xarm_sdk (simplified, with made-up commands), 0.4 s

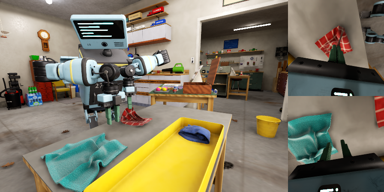R 611 -151 92, 0 0 -100, -29 96 0, 31. L 458 9 95, 4 0 -100, -96 29 -4, 2. Base. Camera 1165 -348 302, -83 54 -18, 55 84 -2
right.set_servo_cartesian([610.7, -151.3, 92.0, 179.8, -0.2, -163.1])
right.set_gripper_position(236)
left.set_servo_cartesian([457.7, 9.2, 94.9, -177.6, 0.9, -107.1])
left.set_gripper_position(15)
base.move(0.0, 0.0, 0.0)

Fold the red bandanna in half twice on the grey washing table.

right.set_servo_cartesian([591.7, -95.7, 95.6, 178.7, -0.2, -159.0])
right.set_gripper_position(259)
left.set_servo_cartesian([412.3, 14.6, 96.6, -172.8, 1.6, -81.8])
base.move(0.0, 0.1, 0.0)
